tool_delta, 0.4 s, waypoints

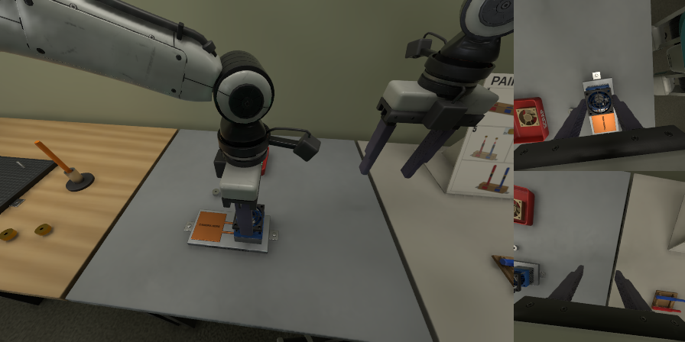R 265 281 279, 0 100 0, 99 0 -11, 74. L -16 347 213, 0 100 0, -12 0 -99, 59. Base. Head -4 46. Camera 429, 0 72 70, 100 0 0

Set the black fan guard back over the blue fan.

R500500500 L500500514500500500490 B500500500
